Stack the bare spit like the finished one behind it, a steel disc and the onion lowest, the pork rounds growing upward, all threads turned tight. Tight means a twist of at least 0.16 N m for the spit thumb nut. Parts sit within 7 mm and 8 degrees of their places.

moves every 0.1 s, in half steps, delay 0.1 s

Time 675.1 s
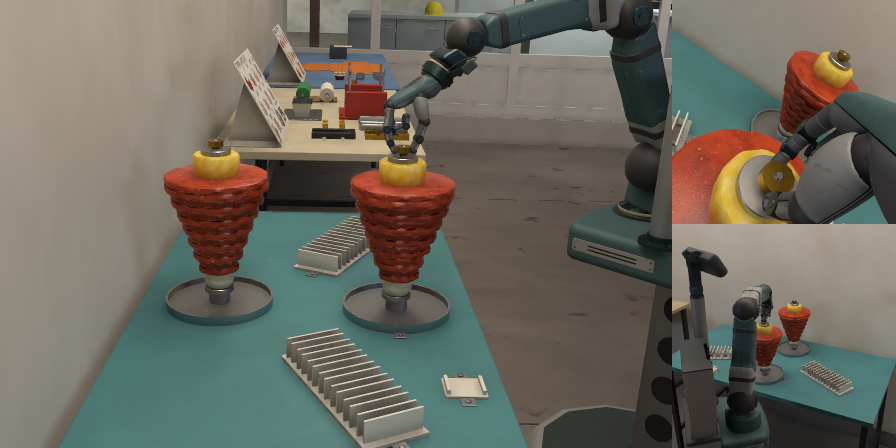C518 R536583620500597477400500498010t509530623i518565625m507545562e648523664

hold
R501500504497504499500t517523491
hold
hold
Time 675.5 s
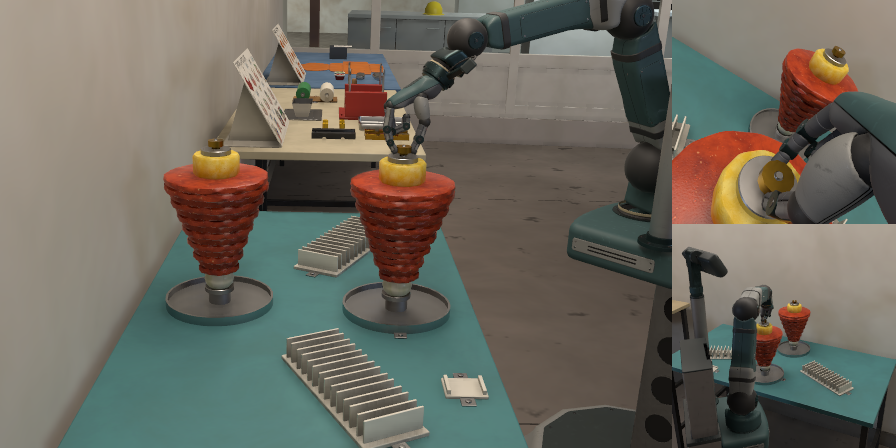C518 R536583620500597474400500501010t510530623i518566625m507545562e649523664

Rt511518495i500481494
Rt504506499i499494498
Rt499499500i500501500
Rt500497500i501503500
Rt501495500i501504500
Rt504491501i499507500m500499505
Rt504492501i497507500m500498507
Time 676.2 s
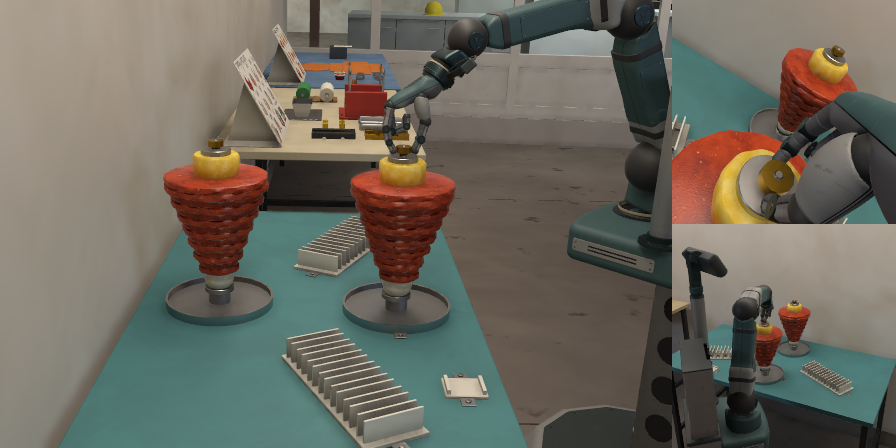C518 R536583620500597474400500502016t510526623i518570625m507545562e649523664

Rt504495501i497502500m499499508
Rm499500507
hold
Rm500500503
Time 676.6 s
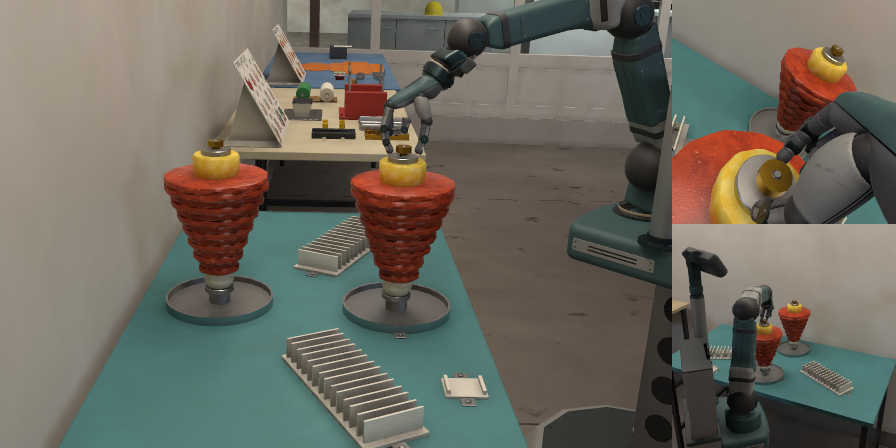C518 R536583621500597474400500502024t514520624i515574625m506544571e649523664

Rm500500502
hold
R500496500t501498500i500502500
R501476502
R504454502t501494500i500506500
